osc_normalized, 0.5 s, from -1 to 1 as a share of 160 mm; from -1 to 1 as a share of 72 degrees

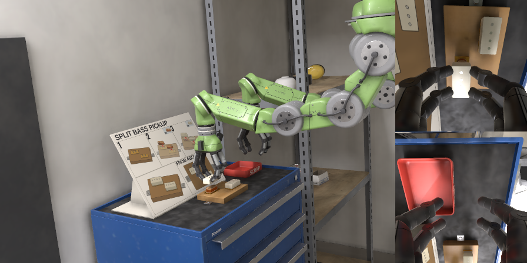R 494 -216 1063, 0 0 -100, -94 34 0, 50, tips 18 -33 146, 18 33 147, -18 33 147, -18 -33 147. L 615 27 1034, 0 0 -100, -93 35 0, 22, tips 18 19 146, 18 -19 145, -18 -19 145, -18 19 145. Base. Camera 227 1499 1484, 27 -94 -19, -96 -26 -9

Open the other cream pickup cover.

[0.000, 0.000, 0.000, 0.000, 0.000, 0.000, 0.21, 0.000, 0.000, 0.000, 0.000, 0.000, 0.000, 0.000, 0.000, 0.000, 0.000, 0.000, 0.000, 0.001, 0.001, 0.061, 0.000, 0.000, 0.000, 0.89, 0.000, 0.000, 0.000, 0.000, 0.000, 0.000, 0.000, 0.000, 0.000, 0.000, 0.000, 0.000, 0.000, 0.000, 0.000]
